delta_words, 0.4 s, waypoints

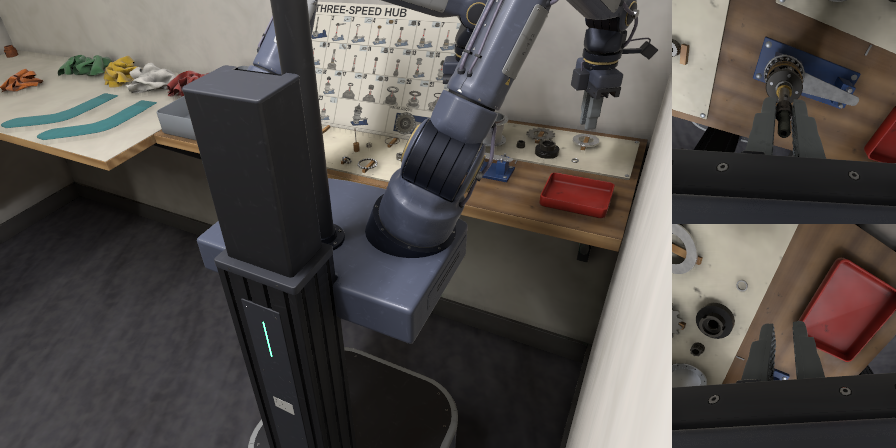R 489 523 1030, 0 100 0, 3 0 -100, 15. L 251 516 1111, 0 100 0, 96 0 -27, 14. Base. Camera 1501, -5 58 81, 100 9 0

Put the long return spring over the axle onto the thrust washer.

L down 31 tipaway 0 close 5 B500500500
